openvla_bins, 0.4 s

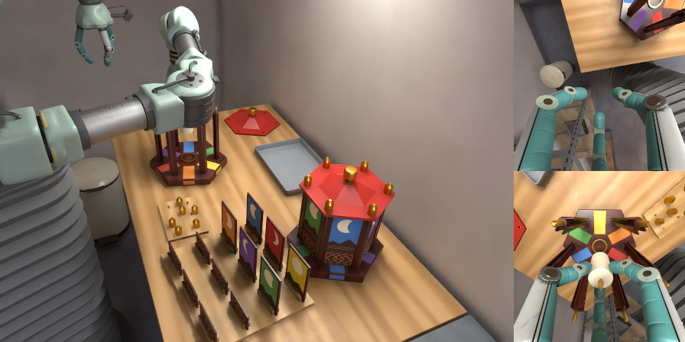R -196 -158 1096, -4 80 59, -79 34 -51, 30, tips 0 -21 146, 20 13 146, -21 13 146. L -440 -322 1124, -4 80 60, 68 46 -57, 43, tips 0 30 147, 25 -15 147, -25 -15 147. Base. Camera 713, 4 -80 -60

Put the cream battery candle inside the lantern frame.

126 164 155 128 128 128 28 128 128 128 128 128 128 128 128 128 128 128 128 128 128 128 78 128 128 128 128 128 128 128 128 128 128 128 128
